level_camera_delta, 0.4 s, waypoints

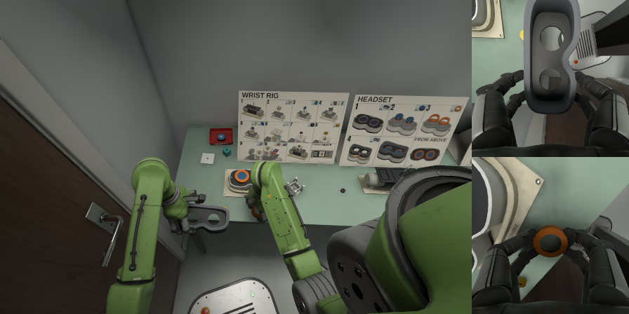R 86 774 310, 0 100 0, 53 0 -85, 40, tips 18 -28 147, 18 28 146, -18 28 146, -18 -27 146. L -148 671 247, 17 98 0, -4 0 -100, 75, tips 19 45 146, 18 -46 146, -18 -42 146, -18 41 146. Base. Head -17 54. Camera 790, 0 81 58, 100 0 0

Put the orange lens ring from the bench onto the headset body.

R500477500500500500484t500517494i500476492m500477492r500522493 L500500500500500500485t499468492i503551484m503549482r503449482 B500500500
